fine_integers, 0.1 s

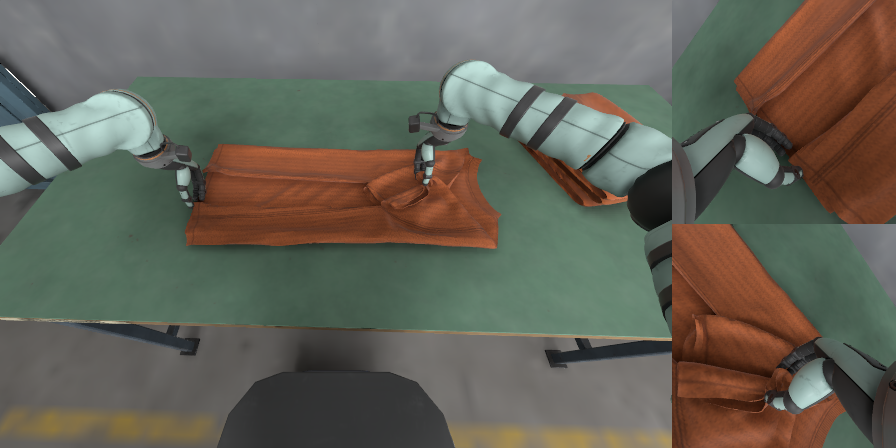R 580 -193 39, -50 0 -87, 87 0 -50, 27, tips 13 20 104, 18 59 105, 3 59 105. L 529 308 26, -47 0 -88, -88 0 47, 26, tips 12 -20 104, 18 -58 105, 3 -59 105. Base. Head 0 45. Camera 188 1 469, 53 0 -85, 0 -100 0
58004,-19326,3923,-19255,-19317,5182,2719,1257,1959,10401,1772,5927,10528,321,5949,10486,52914,30774,2563,19443,-19490,-4815,2578,1226,-2036,10430,1792,-5850,10530,305,-5900,10488,0,0,0,6,7857

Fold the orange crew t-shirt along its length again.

58225,-19274,3899,-19257,-19326,5175,3009,1264,1773,10406,1767,6092,10531,323,6092,10490,53017,30769,2593,19453,-19493,-4809,2993,1233,-1834,10435,1789,-6027,10530,305,-6049,10489,2,0,0,9,7842
